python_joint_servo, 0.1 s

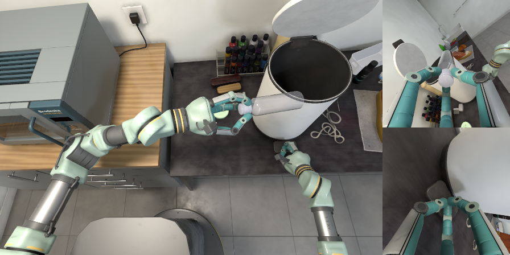R joints -14 56 8 94 -127 40 -140, 480 -538 30, 78 6 -63, 38 -84 39, 0, tips 0 -5 146, 8 6 147, -6 7 147. L joints 74 -4 -62 97 -142 49 -94, 460 -311 432, 22 -96 -15, -96 -18 -23, 23, tips 0 19 146, 17 -9 146, -18 -10 146. Torso joints 349. Camera 205 -222 911, 40 9 -91, 0 -100 -10
right.servo_j([-0.238, 0.974, 0.135, 1.642, -2.215, 0.695, -2.438])
right.gripper.move(0.000)
right.move_thumb(0.000, -0.005, 0.146)
right.move_index(0.008, 0.006, 0.147)
right.move_middle(-0.006, 0.007, 0.147)
left.servo_j([1.291, -0.077, -1.082, 1.696, -2.484, 0.851, -1.648])
left.gripper.move(0.023)
left.move_thumb(0.000, 0.019, 0.146)
left.move_index(0.017, -0.009, 0.146)
left.move_middle(-0.018, -0.010, 0.146)
torso.move(0.349)

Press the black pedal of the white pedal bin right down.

right.servo_j([-0.226, 0.970, 0.116, 1.619, -2.210, 0.694, -2.450])
right.gripper.move(0.002)
right.move_thumb(0.000, -0.012, 0.151)
right.move_index(0.006, 0.004, 0.146)
right.move_middle(-0.007, 0.001, 0.146)
left.servo_j([1.295, -0.099, -1.093, 1.640, -2.488, 0.822, -1.670])
left.gripper.move(0.008)
left.move_thumb(0.000, 0.009, 0.141)
left.move_index(0.002, -0.002, 0.139)
left.move_middle(-0.002, -0.003, 0.138)
